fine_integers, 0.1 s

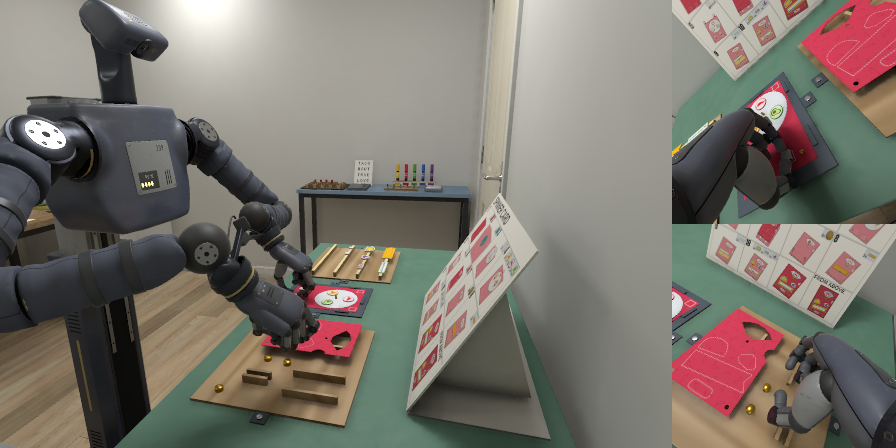R 521 -183 59, -16 32 -93, 97 20 -9, 17, tips 17 25 106, 17 70 107, 7 44 75, -10 40 66, -21 39 60. L 420 88 3, 0 0 -100, -100 -7 0, 3, tips 18 -34 106, 18 -59 108, 6 -45 63, -10 -43 56, -22 -42 51. Camera 798 -727 412, -31 92 -24, 95 31 -2
52091,-18282,5891,-17850,-21609,-2117,1709,1723,2453,10622,1707,6956,10727,656,4369,7465,-981,4017,6589,-2132,3920,5954,42024,8844,328,22928,-21455,-3,316,1754,-3394,10599,1843,-5882,10771,641,-4538,6272,-1050,-4257,5591,-2205,-4238,5106

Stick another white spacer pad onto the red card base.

52067,-18274,5912,-17851,-21611,-2117,1731,1752,2429,10620,1679,6884,10725,657,4370,7476,-983,4017,6597,-2107,3923,5963,42036,8837,-84,22929,-21452,1,0,1867,-3887,10369,1924,-5457,10543,643,-4546,6273,-1071,-4282,5563,-2135,-4154,5160
